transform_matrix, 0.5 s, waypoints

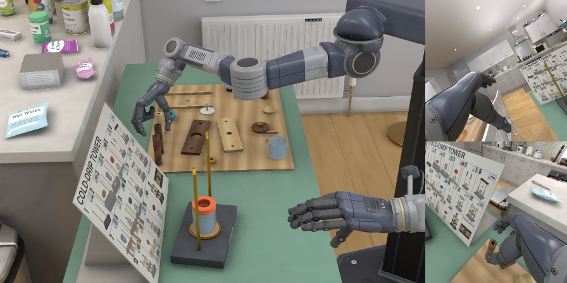R 355 -693 130, 29 34 -90, 76 -65 0, 55, tips 15 11 125, 24 82 126, 7 81 126, -10 40 66, -21 39 60. L 712 -67 289, 26 -68 -69, -43 56 -71, 96, tips 15 12 123, 21 -106 124, 4 -106 125, -13 -107 122, -28 -104 102. Base. Camera 1501 203 1013, -72 -44 -54, -50 86 -3
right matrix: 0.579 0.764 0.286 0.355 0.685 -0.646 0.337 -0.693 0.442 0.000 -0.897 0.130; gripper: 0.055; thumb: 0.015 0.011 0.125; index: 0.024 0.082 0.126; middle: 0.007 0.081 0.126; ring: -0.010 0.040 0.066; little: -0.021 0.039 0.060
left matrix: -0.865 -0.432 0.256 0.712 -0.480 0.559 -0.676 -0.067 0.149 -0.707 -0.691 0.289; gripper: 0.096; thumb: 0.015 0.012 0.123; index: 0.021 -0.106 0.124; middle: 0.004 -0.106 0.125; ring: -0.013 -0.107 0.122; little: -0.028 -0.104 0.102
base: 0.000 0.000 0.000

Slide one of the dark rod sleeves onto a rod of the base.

right matrix: 0.579 0.763 0.285 0.356 0.684 -0.646 0.338 -0.693 0.442 -0.001 -0.897 0.104; gripper: 0.038; thumb: 0.015 0.019 0.125; index: 0.024 0.072 0.126; middle: 0.007 0.074 0.126; ring: -0.010 0.041 0.066; little: -0.022 0.039 0.060
left matrix: -0.865 -0.432 0.256 0.712 -0.480 0.560 -0.676 -0.067 0.149 -0.707 -0.691 0.289
